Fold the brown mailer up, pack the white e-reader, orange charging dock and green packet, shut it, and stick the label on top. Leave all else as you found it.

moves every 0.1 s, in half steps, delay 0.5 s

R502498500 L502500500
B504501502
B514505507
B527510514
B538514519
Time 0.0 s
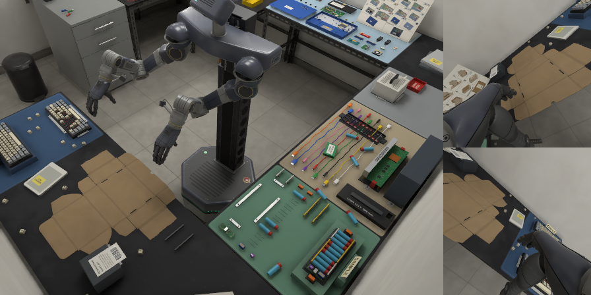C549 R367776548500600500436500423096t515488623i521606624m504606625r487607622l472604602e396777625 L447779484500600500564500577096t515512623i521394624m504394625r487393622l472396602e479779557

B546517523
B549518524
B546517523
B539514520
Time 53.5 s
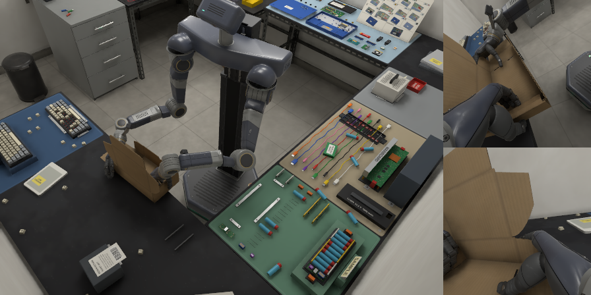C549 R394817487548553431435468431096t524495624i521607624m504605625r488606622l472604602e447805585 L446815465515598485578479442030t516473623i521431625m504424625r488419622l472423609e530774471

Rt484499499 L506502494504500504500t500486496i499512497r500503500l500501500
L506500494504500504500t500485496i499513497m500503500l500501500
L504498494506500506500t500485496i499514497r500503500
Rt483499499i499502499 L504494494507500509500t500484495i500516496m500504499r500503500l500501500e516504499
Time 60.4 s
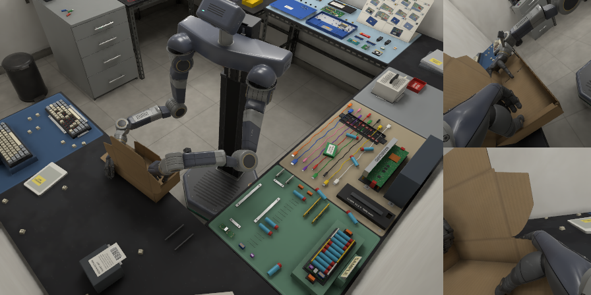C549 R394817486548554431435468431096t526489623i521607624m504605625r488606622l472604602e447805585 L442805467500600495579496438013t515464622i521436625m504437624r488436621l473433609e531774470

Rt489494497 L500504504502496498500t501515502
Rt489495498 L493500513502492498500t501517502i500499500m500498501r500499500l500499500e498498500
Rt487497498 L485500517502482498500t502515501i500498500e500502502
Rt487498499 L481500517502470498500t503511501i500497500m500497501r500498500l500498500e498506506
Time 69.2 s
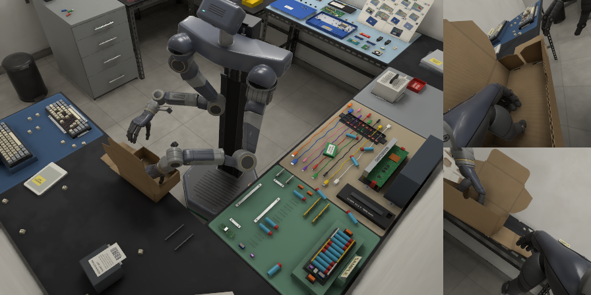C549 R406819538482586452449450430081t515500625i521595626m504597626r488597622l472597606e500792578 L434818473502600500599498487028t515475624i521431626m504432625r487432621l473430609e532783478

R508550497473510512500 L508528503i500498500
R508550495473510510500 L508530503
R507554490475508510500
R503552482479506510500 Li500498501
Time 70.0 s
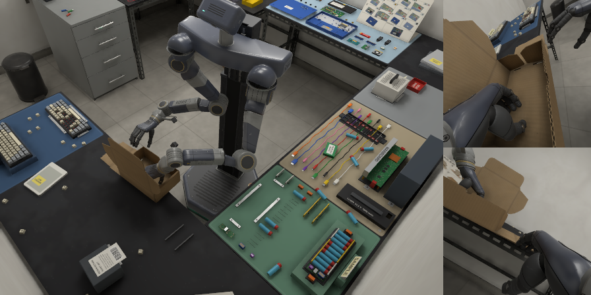C549 R407831536471570435450430448083t515498625i521596626m504596626r488597622l472597606e502790574 L433819473502600500599498487027t515475624i521432625m504433625r488432621l473430609e532783478

R491500489 Li500498502m500498501
R498490498500500498500
R500468502500500496500e512490495
R502452498503496488500e518486499
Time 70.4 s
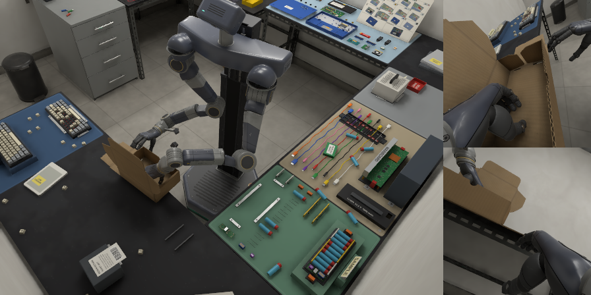C549 R405839530466561428453423457083t515498625i521596626m504596626r488597622l472597606e498793574 L433819473502600500599498487027t515475624i521432625m504433625r487432621l473430609e532783478

R509448493506492478500
R513448489506492470500 Li500497501
R513450485507492466500m500502499
R509448485507490466500m500501500
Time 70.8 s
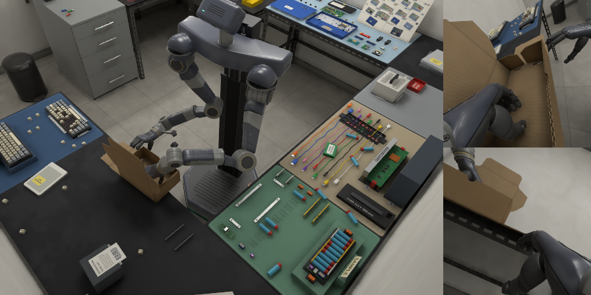C549 R404838528467561428452424457083t515498625i521596626m504596626r488597622l472597606e498793574 L433819473502600500599498487027t515475624i521433625m504432625r488432621l473430609e532783478

R503438490507488464500i501503499 Li500497501
R501434490509492465500i501503499
R503442484509502467500i501503499m500499500e486512505
R510452479504512470500
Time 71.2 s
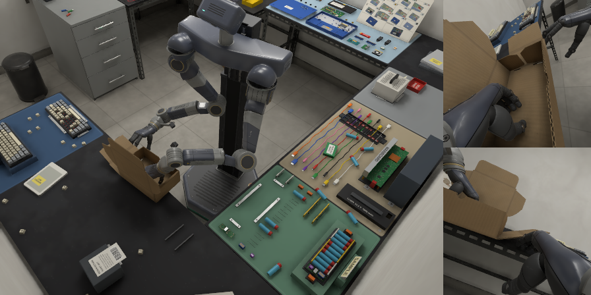C549 R407827527481569430441435452082t515498625i521593626m504596626r488597622l472597606e502790577 L433818473502600500599498487028t515475624i521433625m504432625r487432621l473430609e532783478

R516460473500520476500
R518470469495522486500
R519478465488520497500e549462488 Li500496502m501498501
R509484461490510503500e529476482
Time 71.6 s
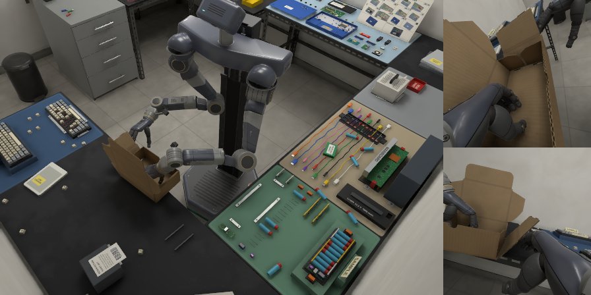C549 R409814525504574433430454445083t515498625i521596625m504597626r488597622l472597606e498793580 L433819473502600500599498487027t515475624i521433625m504432625r487432621l473430609e532783478

R493484455496496502500e481514488
R483488461502488500500e452536498 Li501496501
R486494477504490500500
R493498489i501500501 Lm499500500
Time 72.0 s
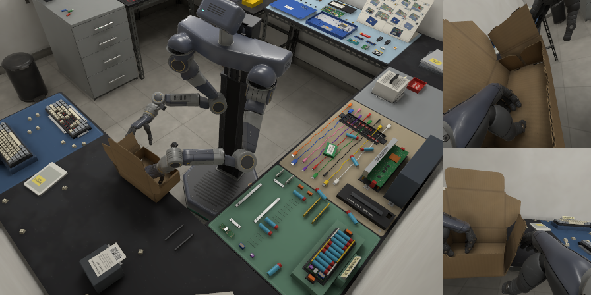C549 R412806519505572431417465457083t515498625i521597625m504596625r488597622l472597606e506788579 L433819473502600500599498487028t515475624i521433625m504432625r487432621l473430609e532783478

R498498494500498500500i501499501
hold
hold
R500502500
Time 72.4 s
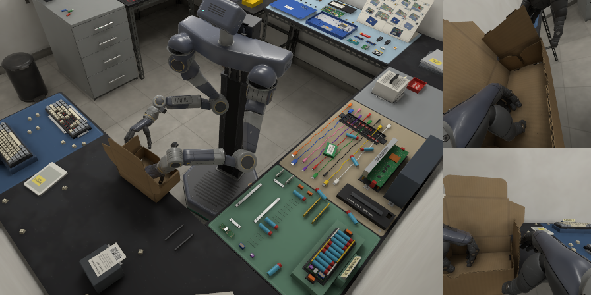C549 R410803511506571430418463456084t515498625i521597625m504596625r488597622l472597606e500792577 L433818473502600500599498487028t515475624i521433626m505431626r487432621l473430609e532783478

R500500496500496504500i501499500 Li500496500
R499498486499488512500
R499496482501482516500
R503494484507480519500 Lm500500501
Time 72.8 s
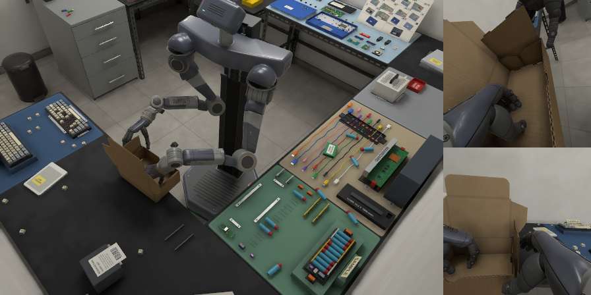C549 R410802510507571430419463454083t515498625i521596626m504596625r488597622l472597606e499793578 L433818473502600500599498487028t515475624i521432626m504432625r487432621l473430609e532783478

R507496485513480519500 Li500496502
R509500485519482518500i501501499
R511504485523484518500
R509508485527484518500t499503500 Li501495502
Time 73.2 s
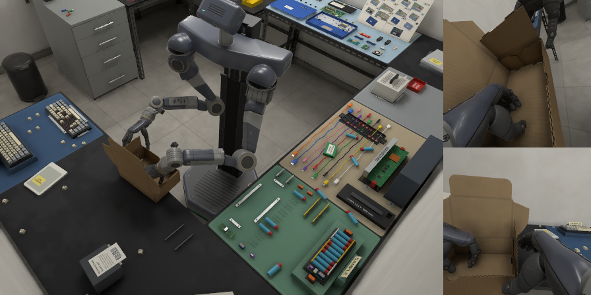C549 R410802508507572431424459450083t515498624i521595626m504596625r488597622l472597606e495795580 L433819473502600500599498487028t515475624i521432625m504432625r488432621l473430609e532783478

R509512485529484518500
R505516486531490514500i502499501
R503518488529496508500t499503501
R499522492520498500500
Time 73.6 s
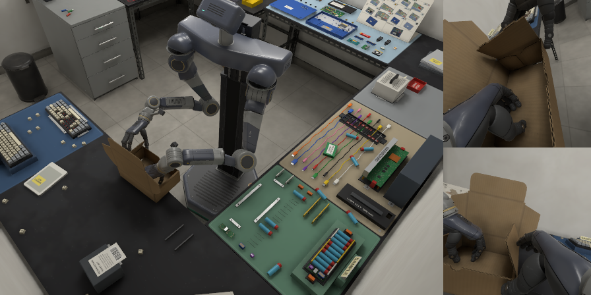C549 R411802506504581441439456434085t516496624i520596625m504596625r488597622l472597606e488799584 L433819473502600500599498487027t515475624i521433625m504432625r487432621l473430609e532783478

R496524494513498493500t498503501
R496524496t498504500i499500500m499501501
R496520496506500494500
Rm498499501 Lm500501500
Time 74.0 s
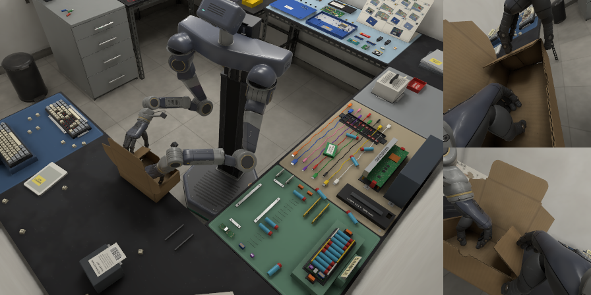C549 R412804504499592460448465422084t516497624i522596625m504596625r488597622l472597606e477803587 L433819473502600500599498487028t515475624i521432625m504431625r488432621l473430609e532783478

Rm498498502
Rt499504501r500498501 Lm500502500
Rm498497502r500497501 Li500497501
R496518502508494497500
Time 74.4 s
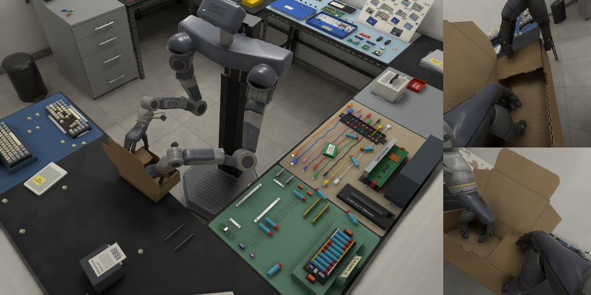C549 R412805503500593463449469420085t515497624i521596625m505598624r488598621l472597606e473804588 L433818473502600500599498487028t515475624i521432625m504431626r488432621l473430609e532783478

R493516510510480503500t500505501m497497501
R489516513513470507500m498496501
R485514511513466507500t499502500m499498501r500496500l500499501
R482512503514472505500t499504500i500497500m500497500r500494500l500497501
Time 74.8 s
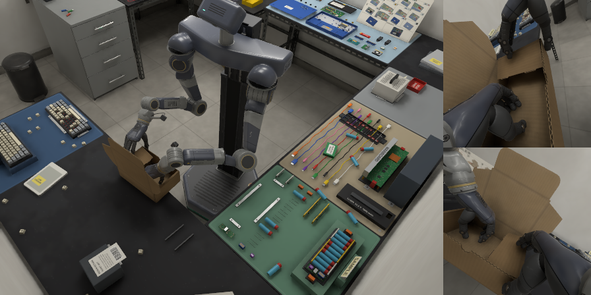C549 R412805503500593463449469420085t515497624i521596625m505598625r488598622l472597606e473804588 L433818473501600500599498487028t515475624i521431625m504432625r487432621l473430609e532783478

R477512488512486499500t500509501i500495501m500496500l500497501
R480512478508494497500t501518500i500490501m500493500r500498500l500499500 Li501497501m500499500
R489514483506492498500t501526498i500485500m499491500l500501500e449498510
R497516488506490498500t501523497i500486499m499491500r500499500l500499501
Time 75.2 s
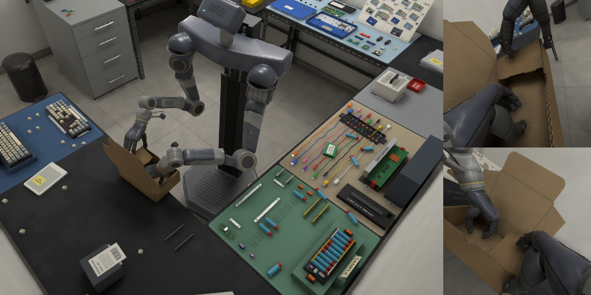C549 R410805506500595468468470410084t516499625i521596625m504600625r487597622l472596606e465805589 L433819473502600500599498487027t515475624i521432625m504433625r487432621l473430609e532783478

R501516490504488498500t503524495i500487499m499486500 Li501498502
R503516488506486500500t503515497i500493500m499488501r500499501
R505516488508482501500t503501500i499500500m499492501r500498501l500498501 Lm500499501
R507518487508480501500t503488501i500507500r500495501l500497501 Lm500499500
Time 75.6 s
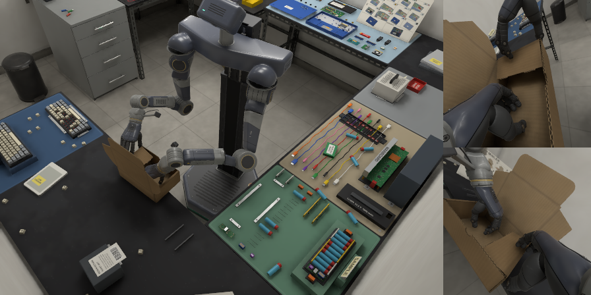C549 R407805503501596471476472407065t515511625i521588626m505596624r488593621l472594607e451805591 L433819473502600500599498487027t515475624i521432625m504433625r487432621l473430609e532783478

R507520487510476503500t503484501i500509500m500497501r501495500l500498501 Li501496501
R507520489512472505500i500504500m500494502r501491500l500494501
R507520490514470503500t503493500m500494501r501492500l500495500
R501520492514470503500t501502500i500496500r501493501l500497500 L510530503m500501500
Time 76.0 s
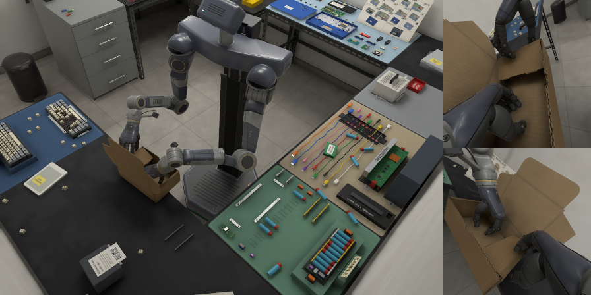C549 R407805502500596472488472405042t512525623i521576626m504589624r487591621l472592608e446805592 L433818473502600500599498487027t515475624i521433626m504432625r488432621l473430609e532783478

R498518494516468503500t500505500i500498500m500499500r500499500l500498499
R498518494518468503500t500508500i500498500r500499500l499498498
R496518494518468503500 Li500497501
R496516496518468501500
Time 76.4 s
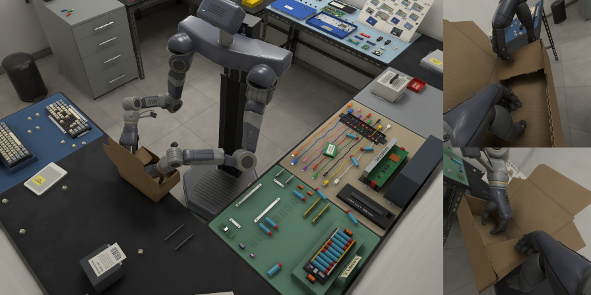C549 R408806500500597475506475403059t514510624i521583626m504585625r487587621l473586610e436802592 L433818473502600500599498487028t515475624i521433626m504432625r487432621l473430609e532783478

R498516496520468502500l500504499 Li500496501
R498514496520468504500l500501500 Li500496501
R496514496520470506500l500499500e448460472
R496514496521470508500l500499500 Lm500499500
